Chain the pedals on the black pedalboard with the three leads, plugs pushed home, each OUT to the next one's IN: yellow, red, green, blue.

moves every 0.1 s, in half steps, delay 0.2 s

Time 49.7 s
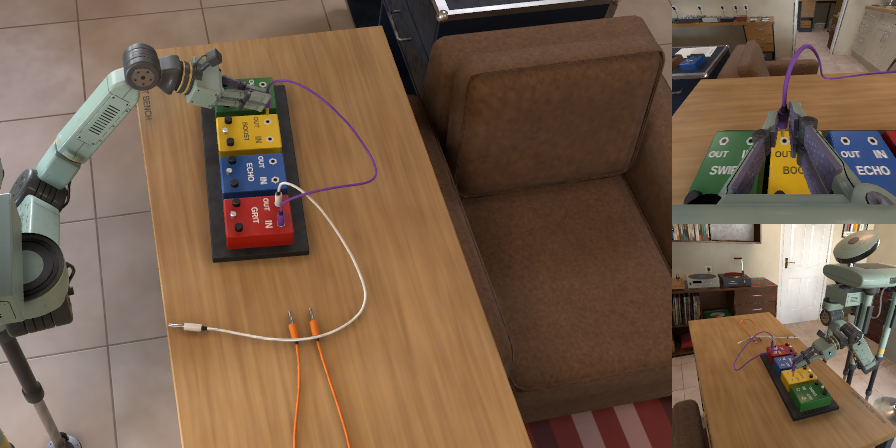C554 R485847585590542514515501401012e375885542

hold
hold
hold
hold
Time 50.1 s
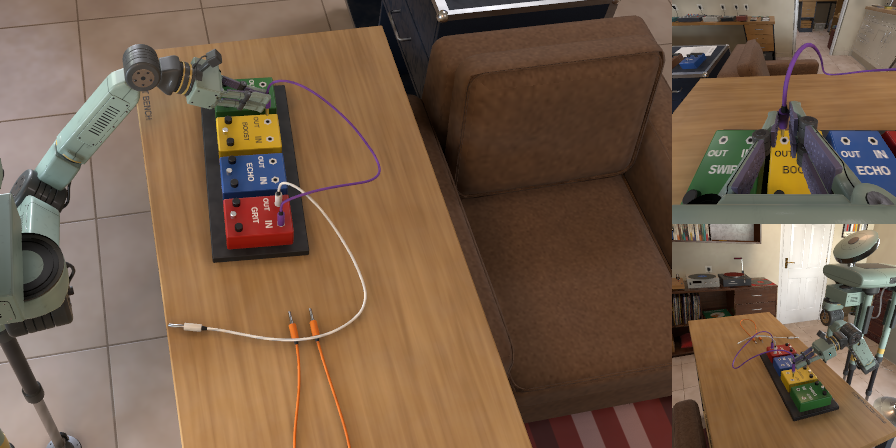C554 R485847585590542514515500401012e375885542

hold
R500500500499500497500
hold
hold
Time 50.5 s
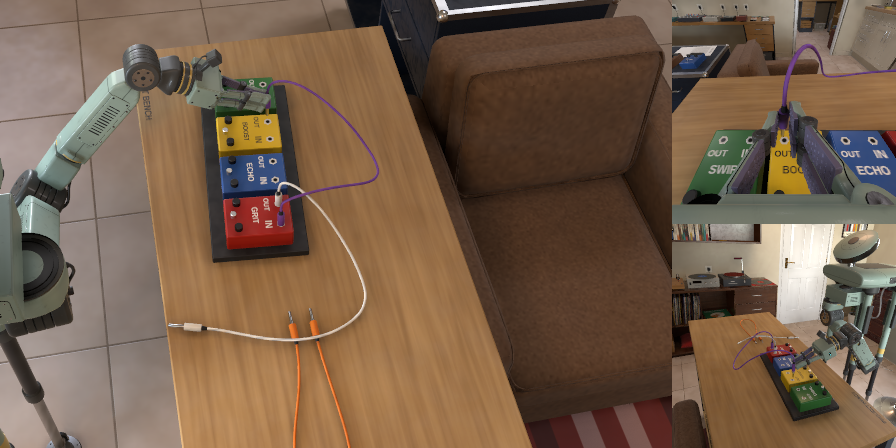C554 R485847585590542514515500401012e375885542

R500504500498500499500
R503514499494500500500
R503520499494500500500
R501518498
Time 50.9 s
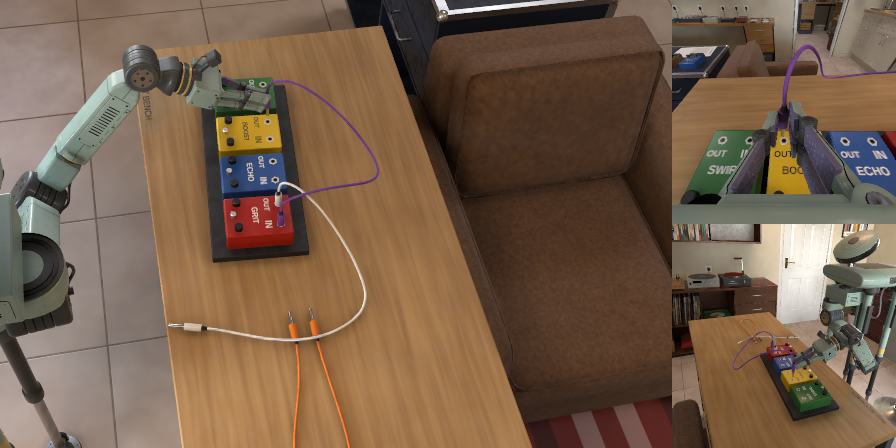C554 R485847585590541514515499401012e375886542

R500514500e504516493
R500514500
R500512500
hold
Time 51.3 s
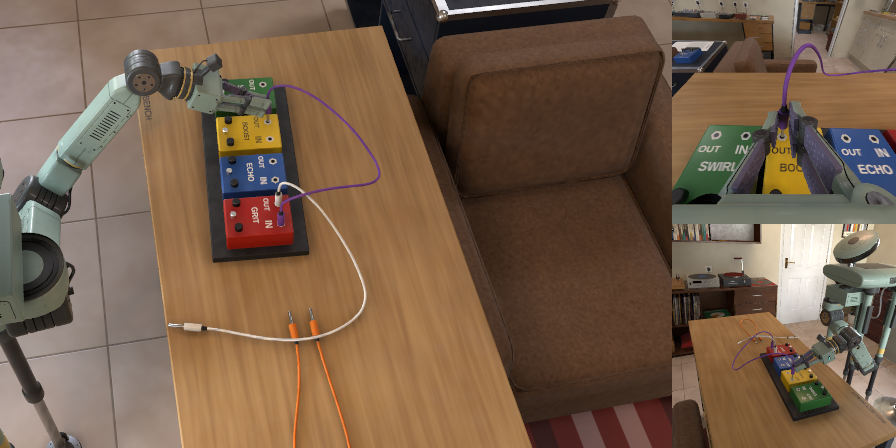C554 R486851584590541513515496401012e375888541

hold
hold
hold
R500502500
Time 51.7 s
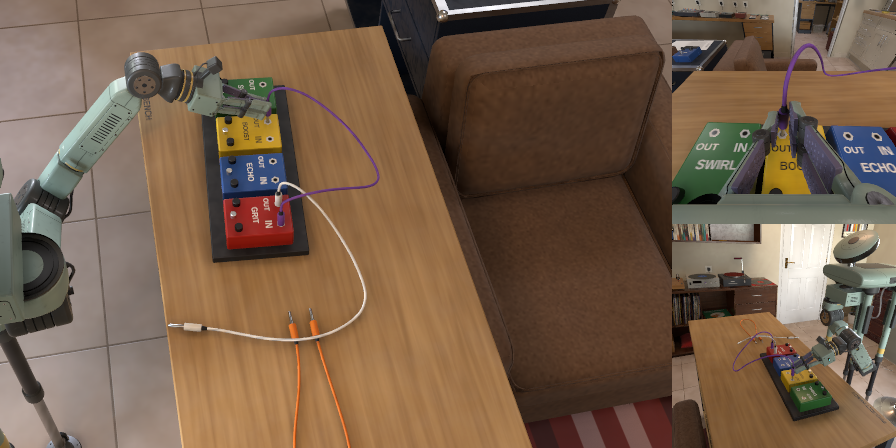C554 R486853584590541513515496401012e376890540

R500510500498500508500
R500520500497502516500
R500524500498502520500
R500530500497500522500
R502528501495500522500
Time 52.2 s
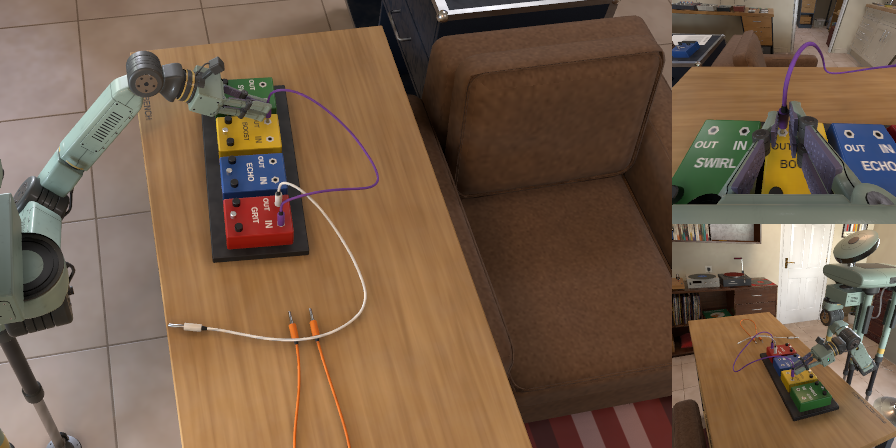C554 R486854584588545512515496401013e376888541

R502532501495502522500
R503528499496502518500
R503516499
hold
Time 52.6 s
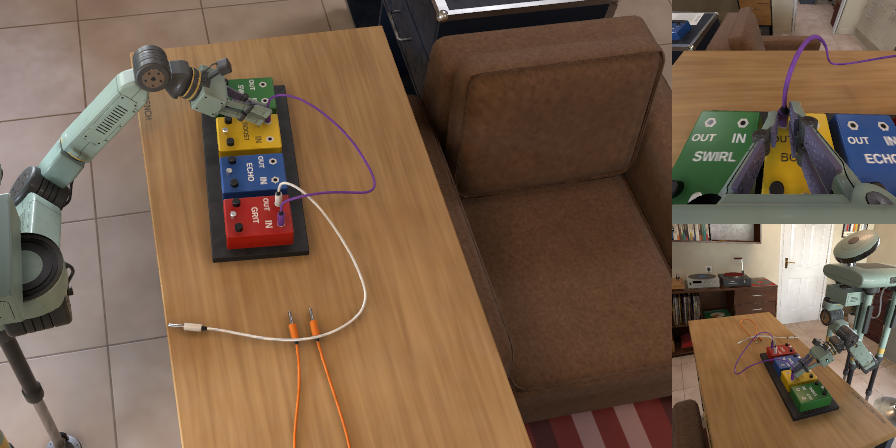C554 R485858584582556510515497401013e376883543

hold
R503506499
R503498499
R503496499
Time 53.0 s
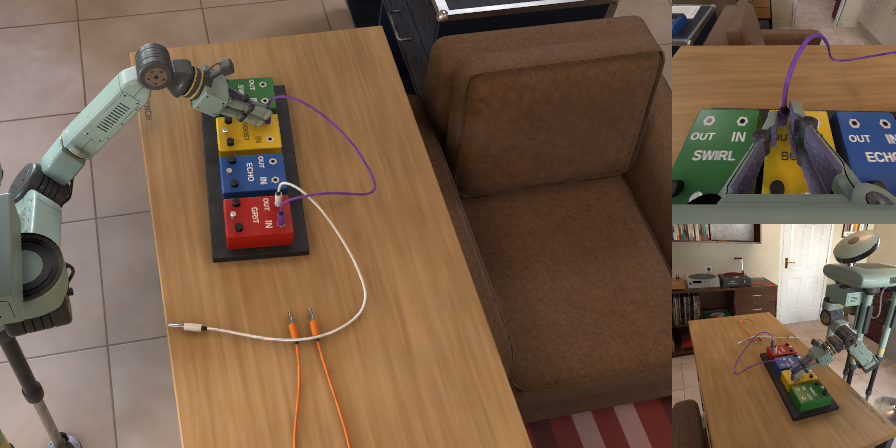C554 R485858584581558510515497401012e376881544

hold
hold
hold
hold
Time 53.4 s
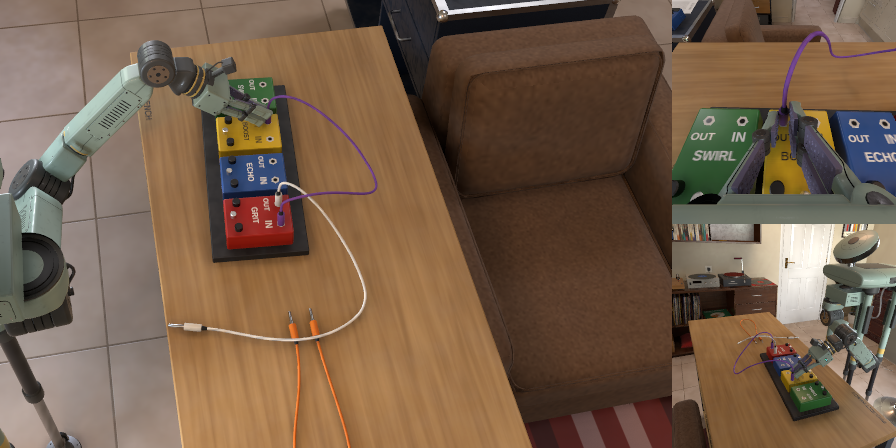C554 R486858584579560510515496401012e377880545

hold
R501496498501500498515
hold
hold
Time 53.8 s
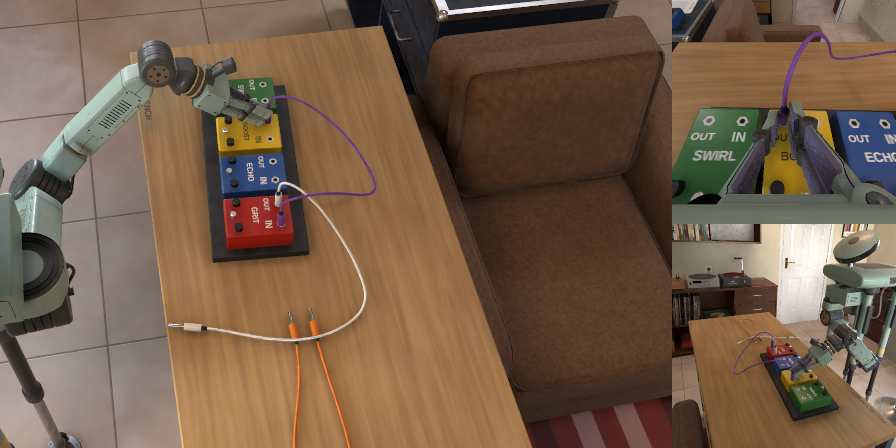C554 R486858584579560510515497401013e377880545

hold
hold
hold
hold
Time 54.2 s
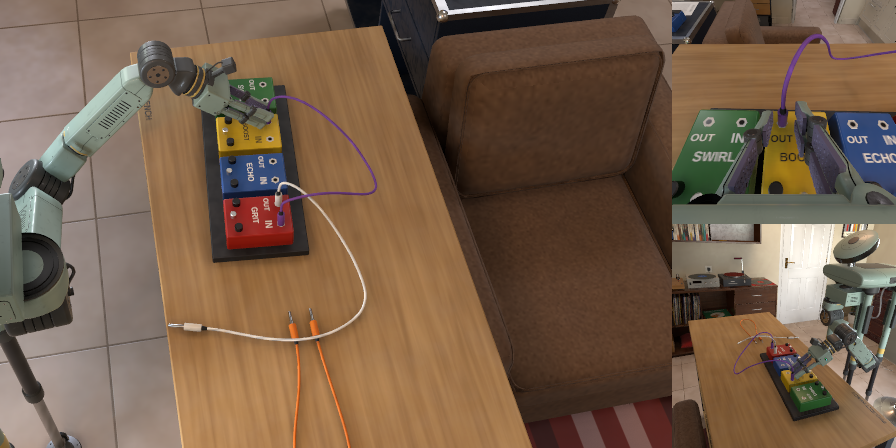C554 R486857584580559510515497401028e377880545

hold
R477486493499500508500
R456472480501502515500
R446460451503502524500
R449462423502502532500
R460472403501504536500
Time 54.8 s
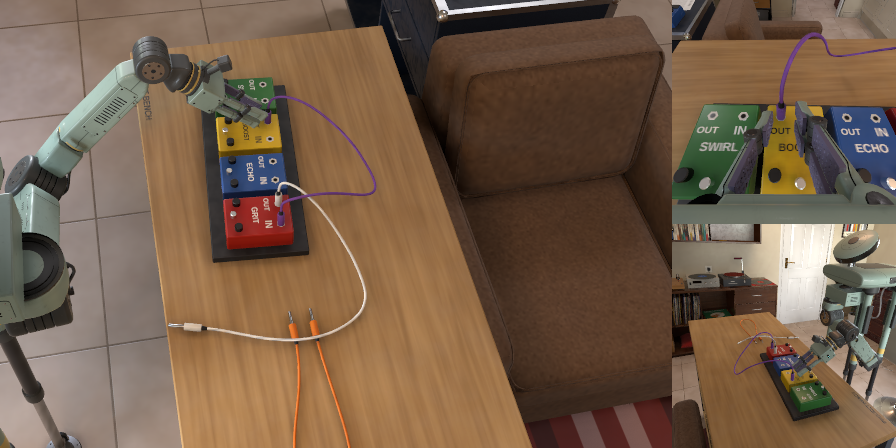C554 R481854582577563510515498401028e375876545

R470482392501504536500
R477488388501504536500e489408509
R482492385501506536500e484384503
R484496386500506534500e487382496
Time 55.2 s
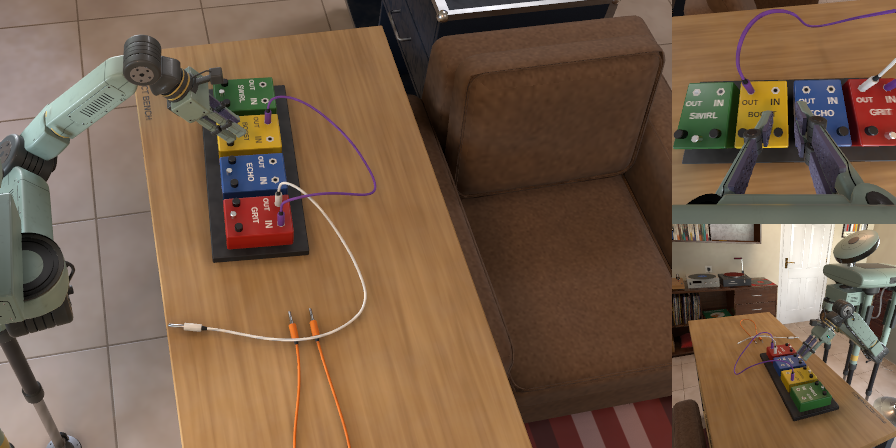C554 R472848563560580510513503401028e371862548

R487500383498504533500e499374489
R488508379498504533500e518390489
R490504381498506531500e535398488
R491508384497506530500e550412489
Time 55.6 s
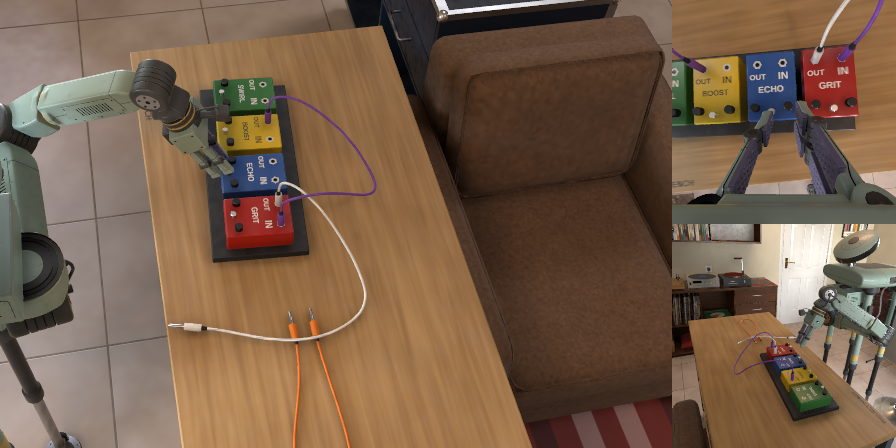C554 R469847539539592510509507401028e368837547

R492510382496506532500
R492512380497506535500
R494514382497504535500e602450495
R495518385496504532500e617472495
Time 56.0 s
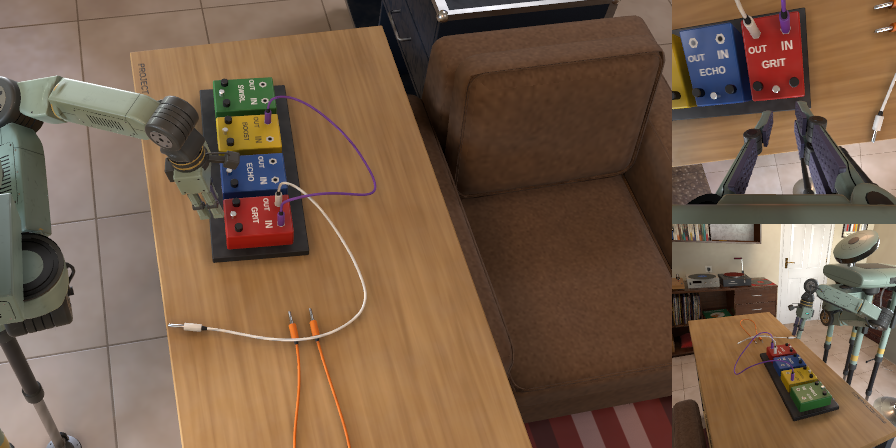C554 R467849515518598508504508400028e378818545

R494522382495506534500e620468486
R495524385495506536500e620464473
R496528389494506538500e634492474
R499532411493506536500e623512476
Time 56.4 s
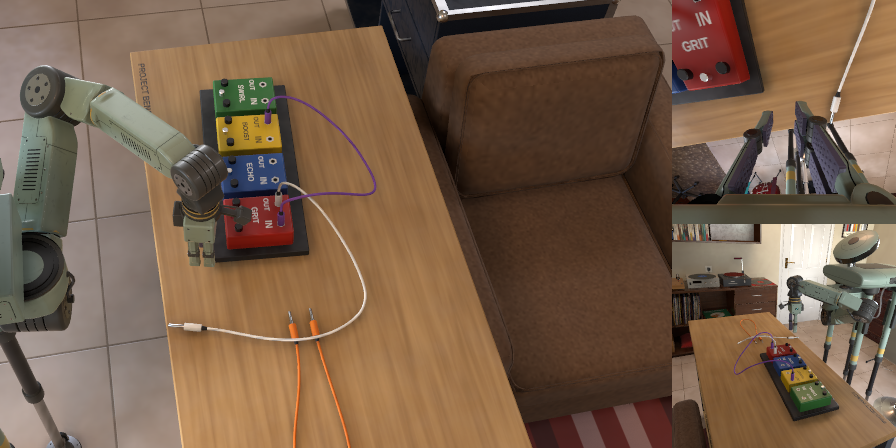C554 R465852490494600507498506400028e401808543

R500532435494504532500e595514478
R500526462495502522500
R502518482496502513500
R502510494498502508500
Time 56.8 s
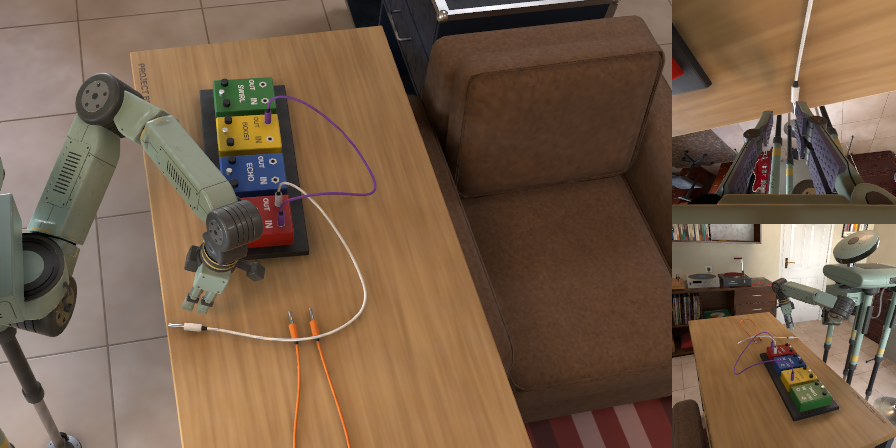C554 R465859471468595504493502400028e425808537

R501504498
hold
hold
hold
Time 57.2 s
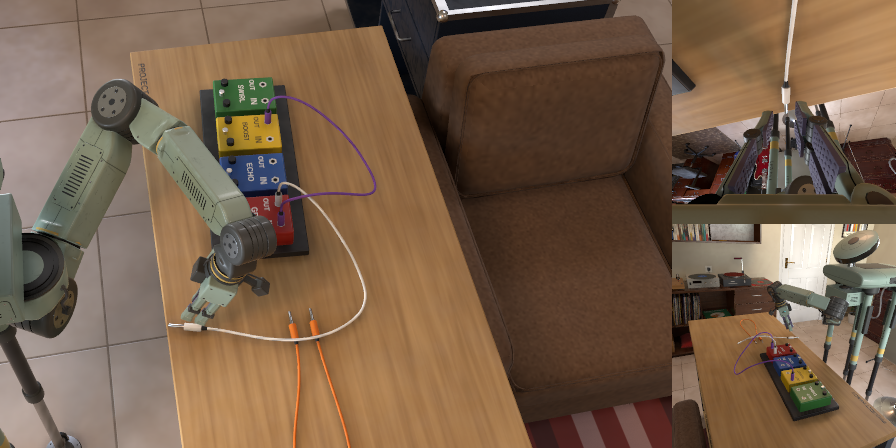C554 R465861469462592503492500400028e430809536

R499518497500498500500
R499538496
R499552497497498501500
R501554498498498499500
R500544500
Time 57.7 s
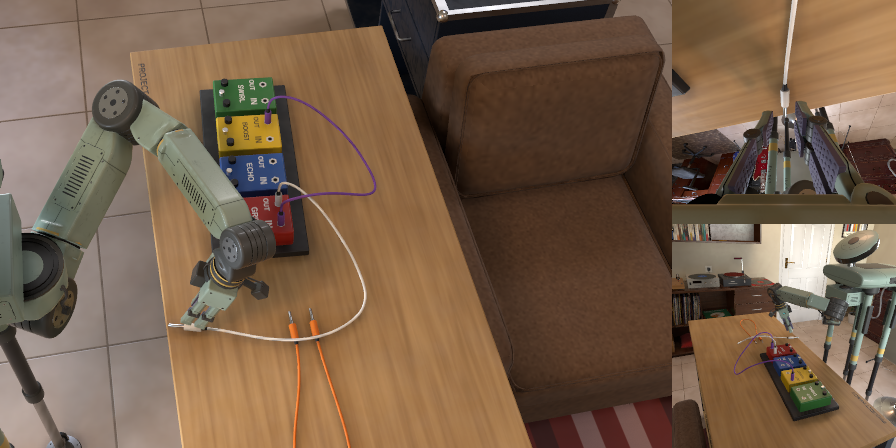C554 R465865468462592503493500400028e431810536

R500530500500498500500
R500516500
R500508500
hold
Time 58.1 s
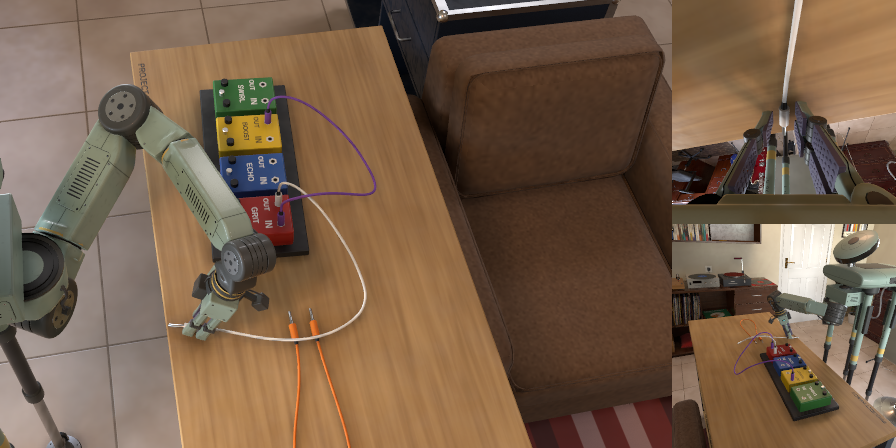C554 R465874468462592502494500400028e432814538

R500502500500500500472
hold
hold
hold
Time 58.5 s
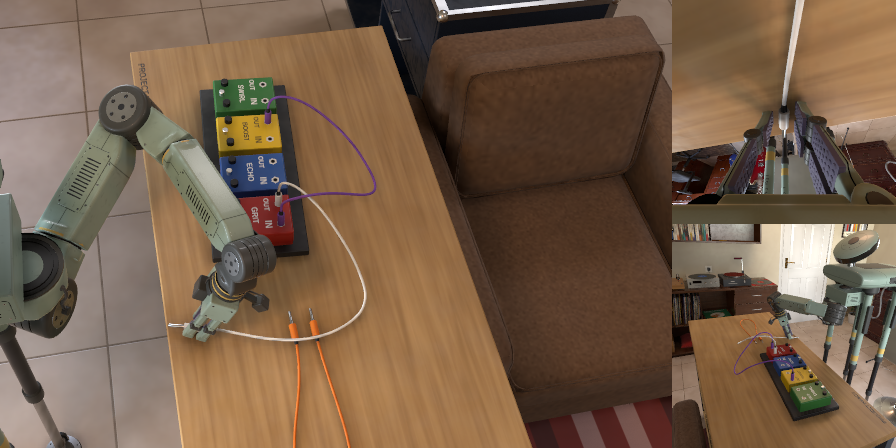C554 R465875468462592501495499400026e432815538

hold
hold
hold
hold
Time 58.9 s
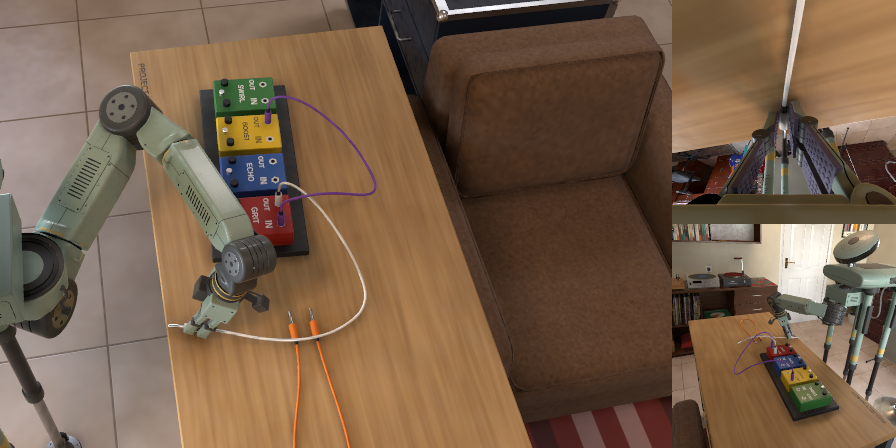C554 R465875468462592501495499400013e432815538

hold
hold
R511478504501500496500
R527454509502500492500
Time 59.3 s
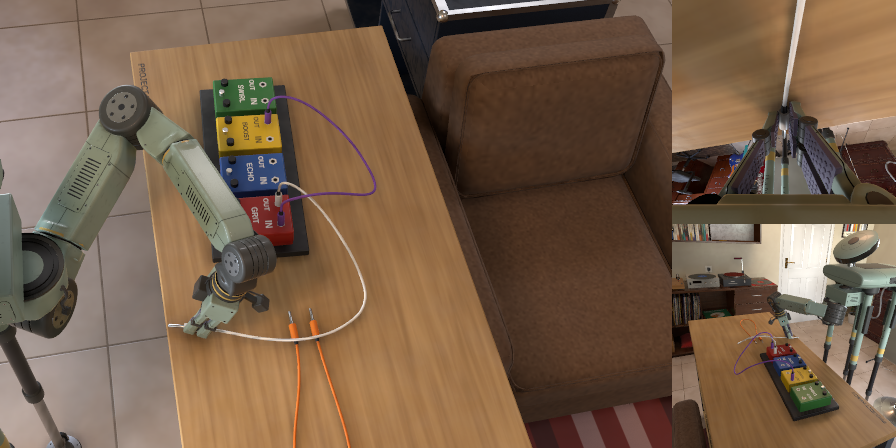C554 R465875468462592501495499400012e432815538

R541432517502500486500
R548420526503498484500
R549414537504498482500
R550416547504498480500
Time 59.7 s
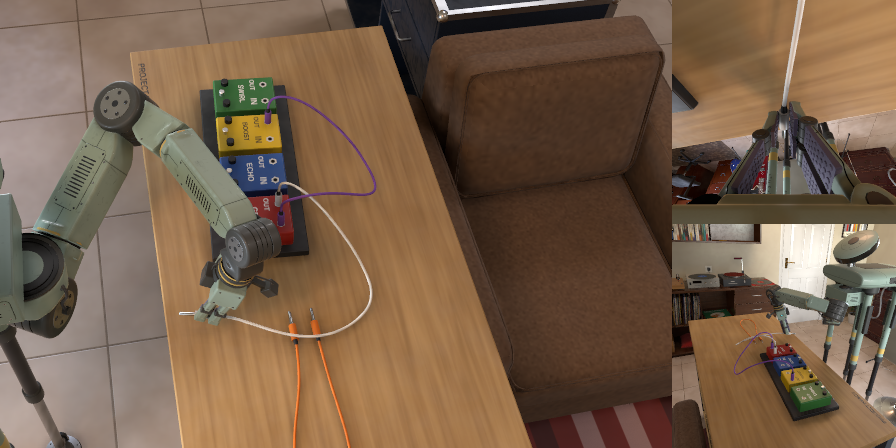C554 R471864471469595503495501400012e431811537

R549420556505498478500
R549422562505498478500
R547424570504498476500
R545428575504498476500
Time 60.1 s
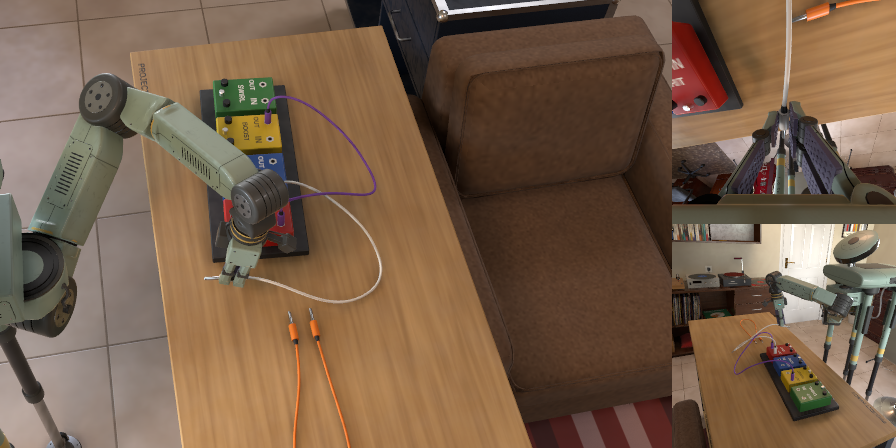C554 R482847481482598504497504400012e426805536

R541434580505498477500
R540438584506498475500
R539442588505498472500
R534448591503498472500
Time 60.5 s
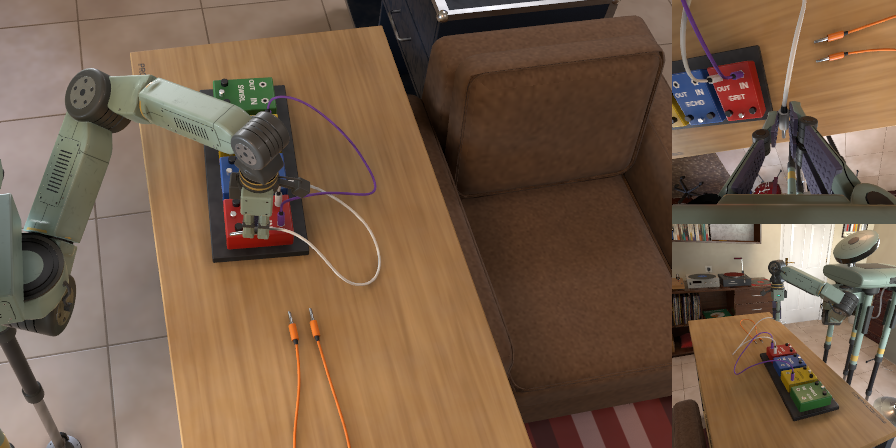C554 R491832497499600506500506400012e420803536

R533452595503496472500
R531454600505496472500
R528458603505498472500
R525464605503498470500
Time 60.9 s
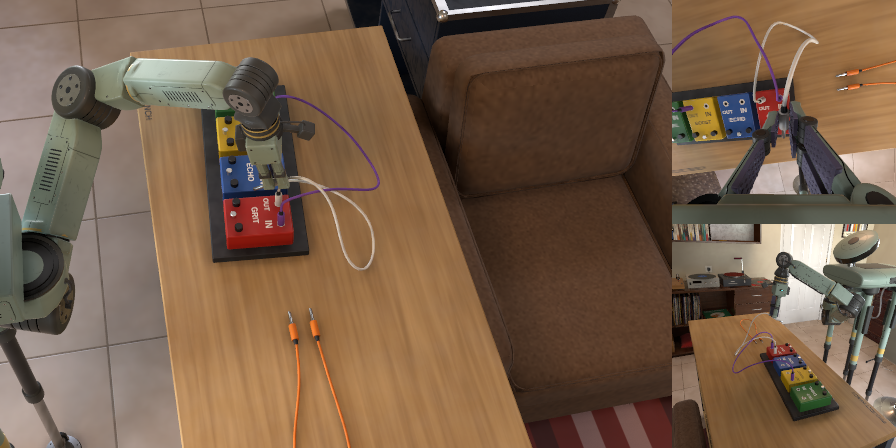C554 R498820517519598508503508400012e413804539

R522470608502496467500
R518476609502496467500
R515482610504498468500
R511488611504498468500
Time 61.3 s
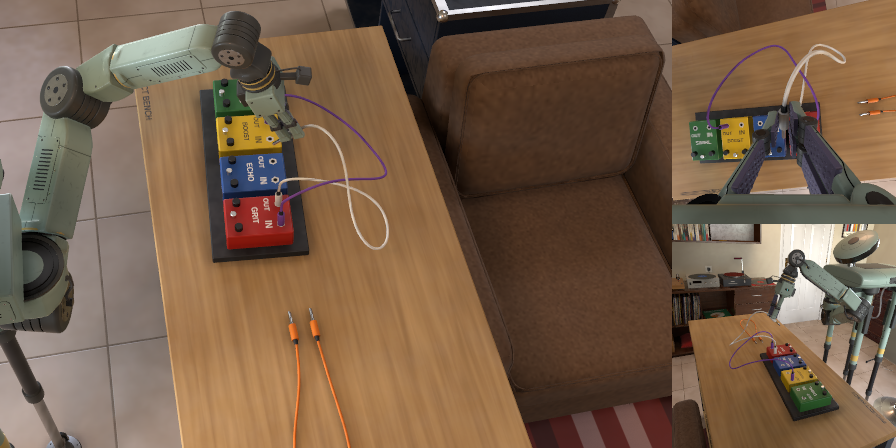C554 R503813539539592510507508401012e407808542

R507496609502496467500
R502504612501496465500
R494514609501498465500
R489524606501498465500
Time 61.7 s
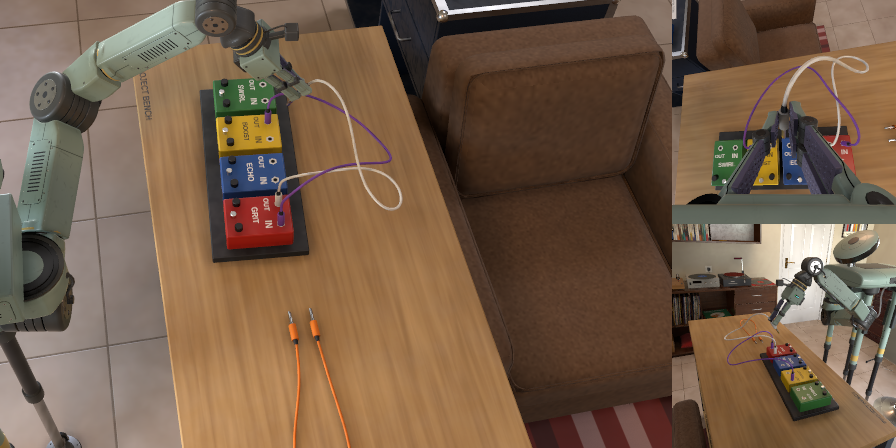C554 R505811562559580513511508401012e400817546

R482538601501498465500
R474550595500498466500
R466562579500498468500
R458572566499498470500
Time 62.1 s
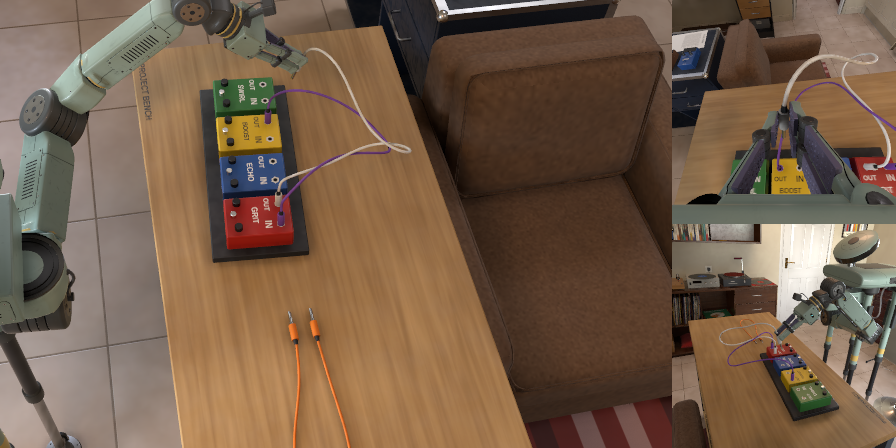C554 R502817584576563514513505401012e391833551

R452582552500500473500e451624489
R450584537499500477500
R453580521499500483500
R457570509498500487500
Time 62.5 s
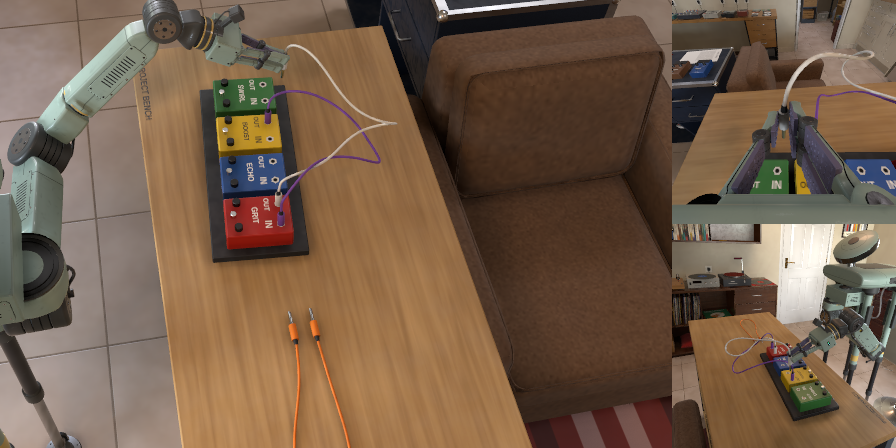C554 R492833598588546514515502401012e380858551

R470550503499500491500
R482532498499502496500
R490516499
R496508501500500500500
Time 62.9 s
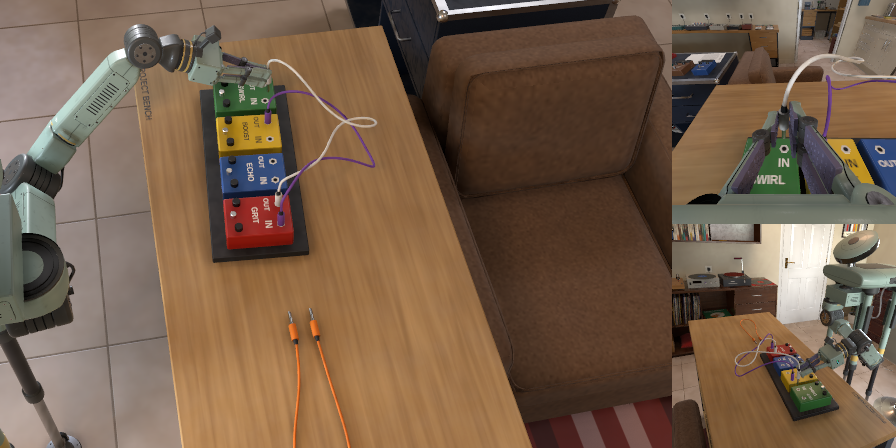C554 R485846600592537514515500401012e373876545

hold
hold
hold
hold
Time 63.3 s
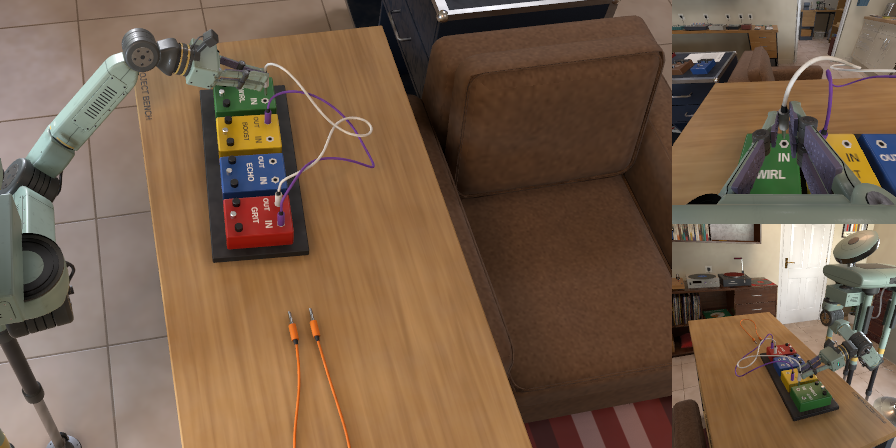C554 R484847600592537514515500401012e372878544

hold
R499510497
R499520497
R498520499
R498516499
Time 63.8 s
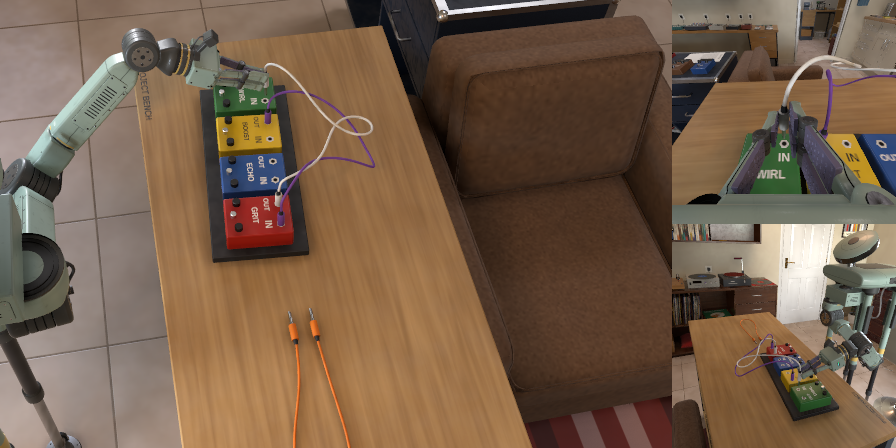C554 R484848599592537514515500401012e372879544

R500516500
R500516500
hold
hold
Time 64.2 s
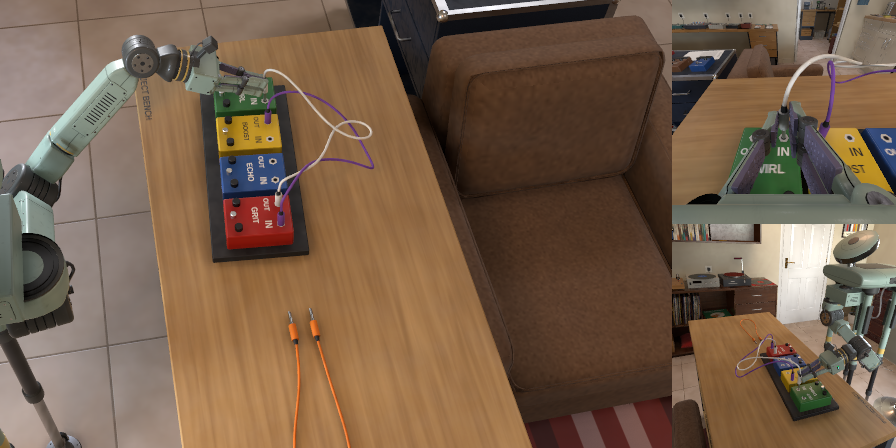C554 R483852599592537514515500401012e371881543

hold
hold
hold
R500510500499500510500
R500520500496500518500
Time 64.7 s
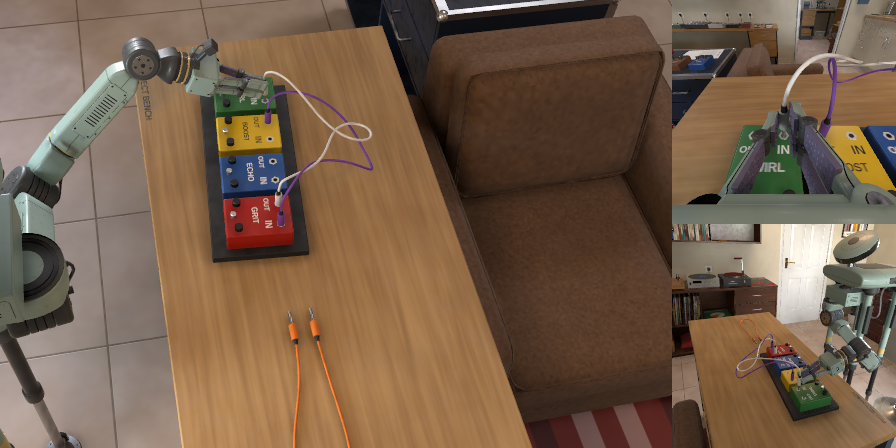C554 R483853599592537514515500401012e371882542

R500526500496500524500
R500530500496500526500
R500528500495500528500
R502532501493500527500
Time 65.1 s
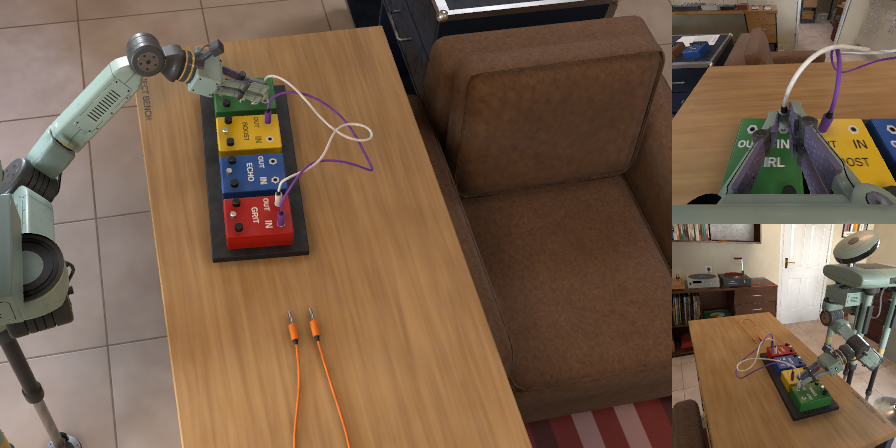C554 R483856599587548513515501401013e371878544

R502532501495500522500
hold
hold
hold
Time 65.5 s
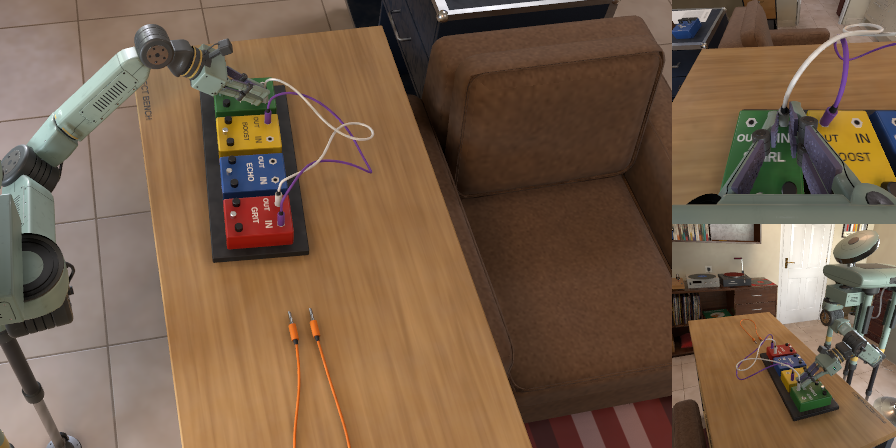C554 R483858599580558513515501401013e373871547

hold
hold
R500506500
R500498500
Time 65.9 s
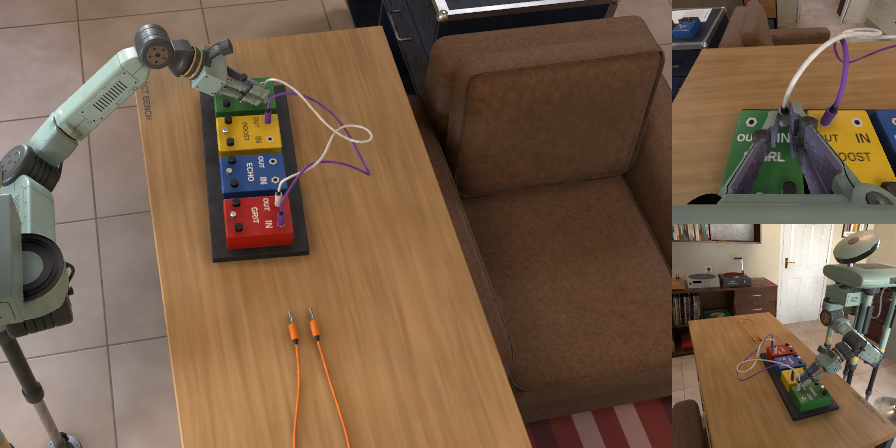C554 R483858599580558513515501401012e373871547

hold
R500498500
hold
hold
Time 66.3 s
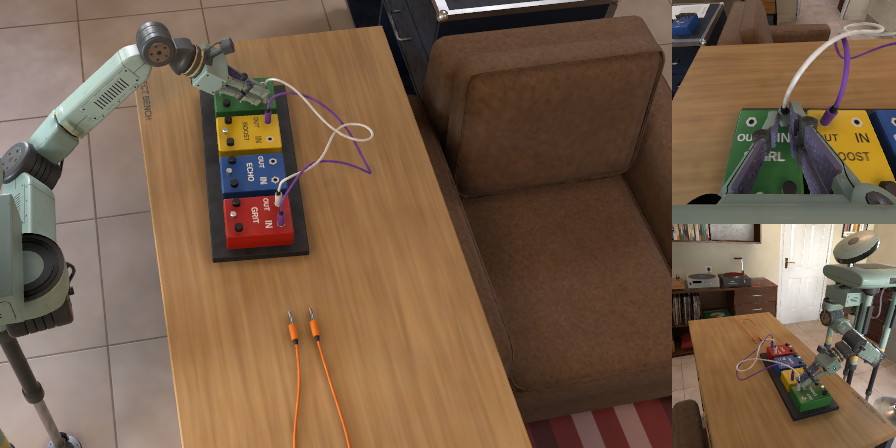C554 R484858599579560512515500401013e373869547

hold
hold
R500498500500500500515
hold
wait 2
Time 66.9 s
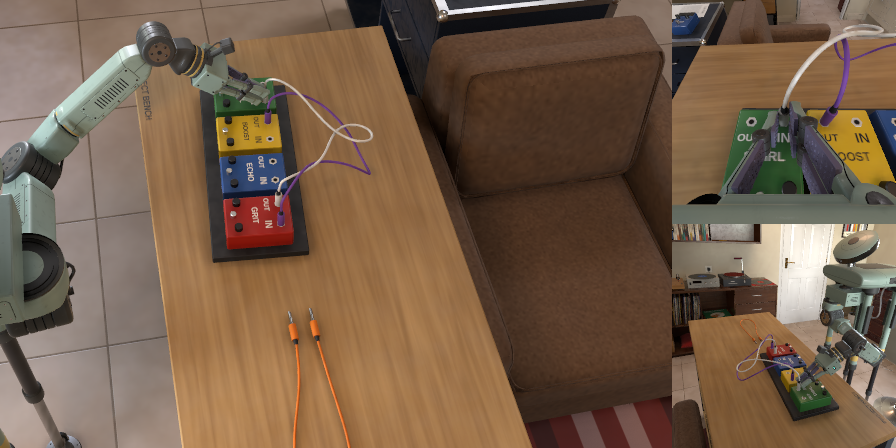C554 R484858599579560512515500401013e373869547

hold
hold
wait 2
R482482490507504504500
R467464479513508511500
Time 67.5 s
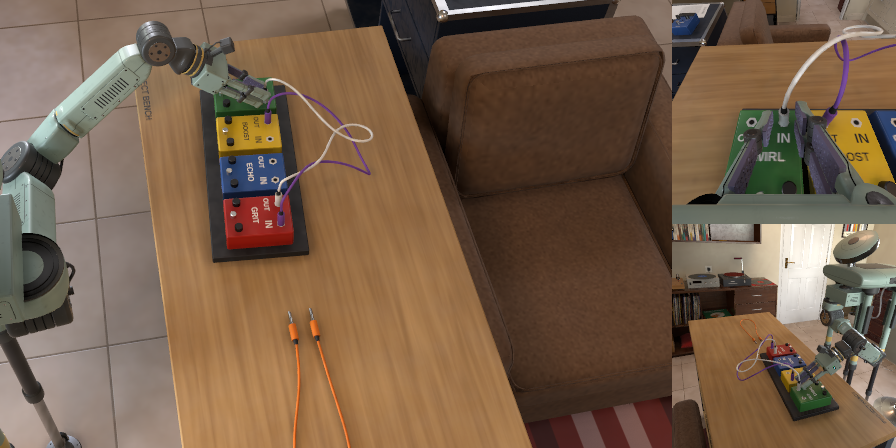C554 R484858599579560512515500401028e373869547

R467448460520510517500
R478444443524514522500
R495446425526518523500
R509452415526518525500
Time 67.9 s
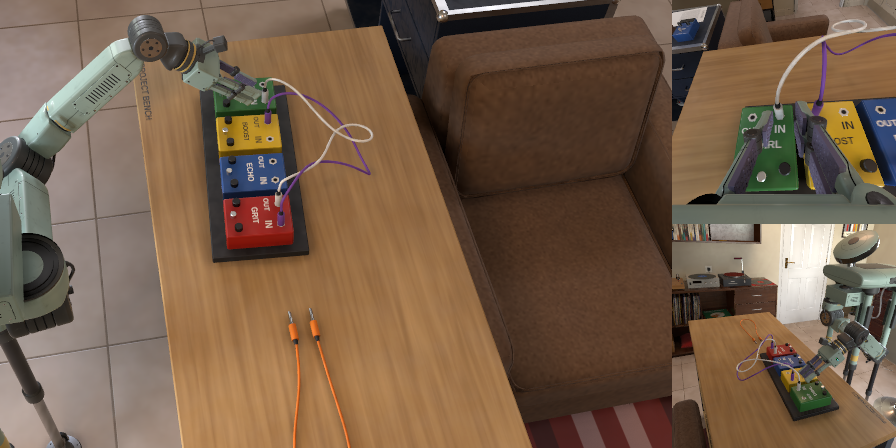C554 R478851595575564514510509401028e369864547

R518458403526518525500
R525464397525520527500
R530474394523520526500
R534478395521520526500
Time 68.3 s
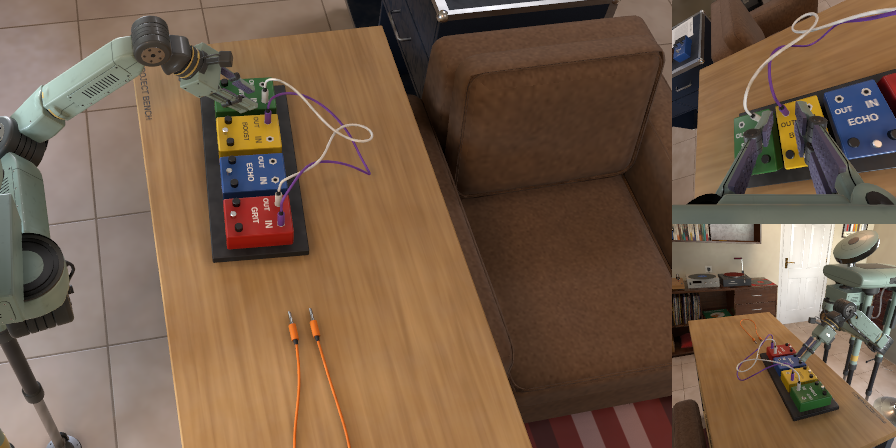C554 R479841577565574519495529405028e369849548

R537484392519522525500
R537486392517522524500
R536492394517522524500e572438498
R537496390517522526500
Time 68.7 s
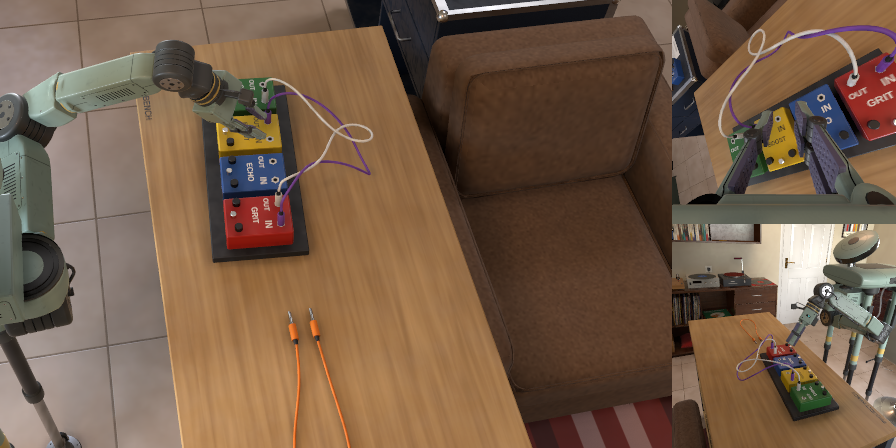C554 R486836554553582523474542413028e378834549

R539500393515522526500
R538502395513522525500
R541506393513522525500
R541510391512524527500
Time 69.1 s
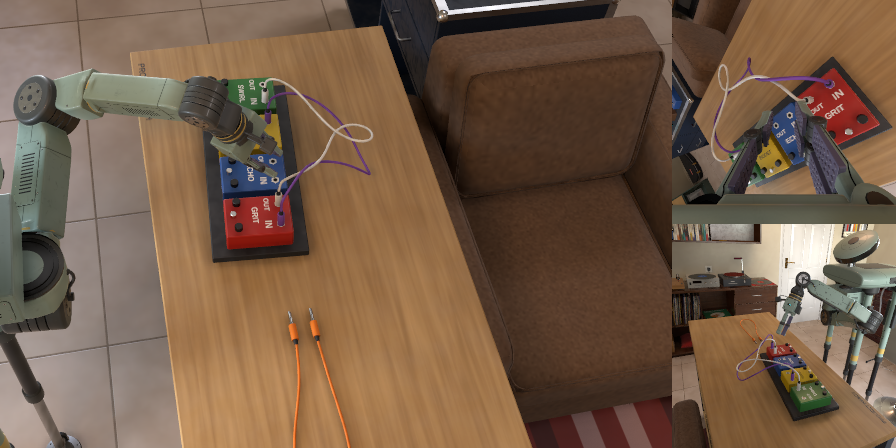C554 R494835531541587526453545424028e394820547

R541514391512524529500
R541518398510524526500
R542524394510526528500
R539528399508526528500
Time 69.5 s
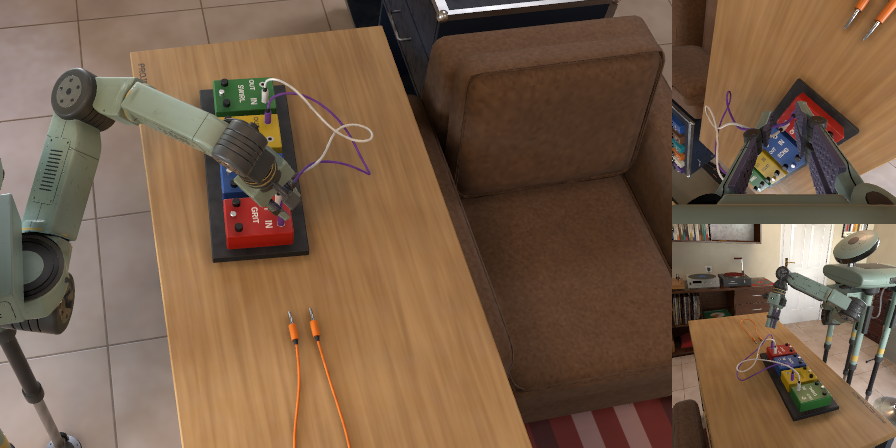C554 R503837509528592529433540438028e415807540

R540534402508526528500
R538540407505526529500
R536548415503526528500
R530554426503526528500
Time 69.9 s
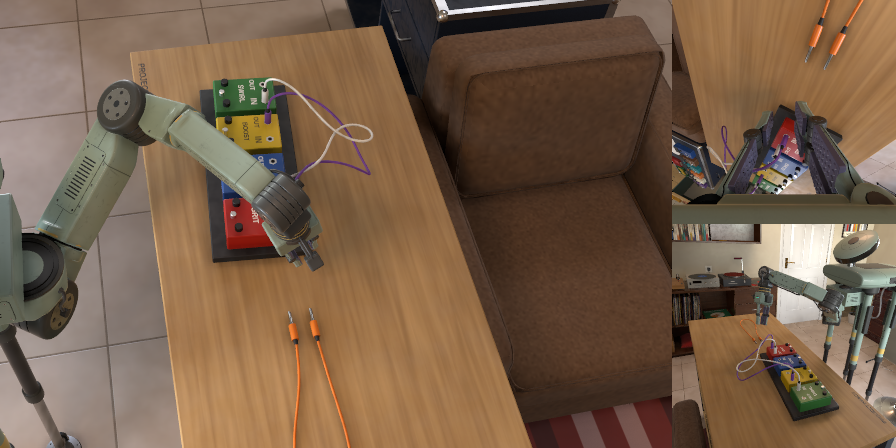C554 R511843487514594532415527455028e437802528

R525558443502524526500
R520558458502522521500
R512548476501516517500
R505532491499510510500
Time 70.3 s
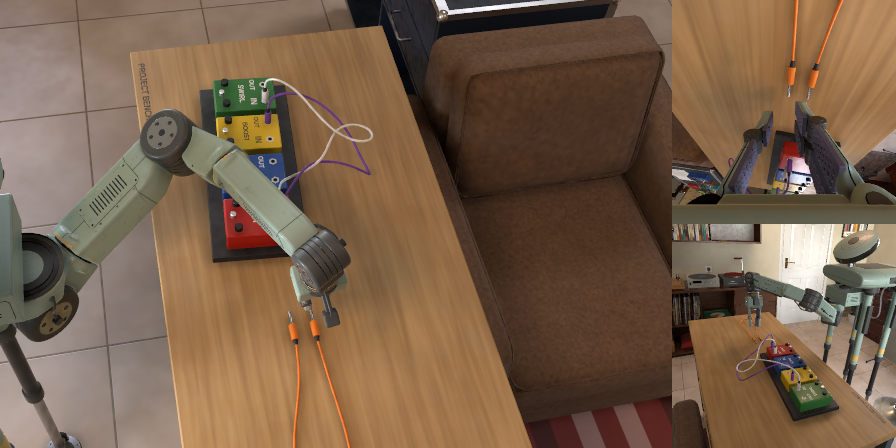C554 R518853471499594533404509472028e456806515

R503516499499504504500
R500508500499502502500
hold
hold
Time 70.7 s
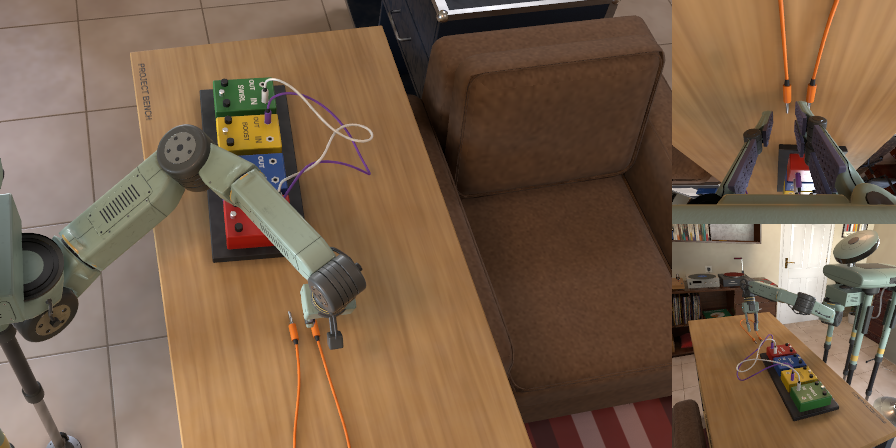C554 R520861468493594534402500480028e461811512

R500500500
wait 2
R497518497500498500500
R496536494500496500500
R495550496500496500500
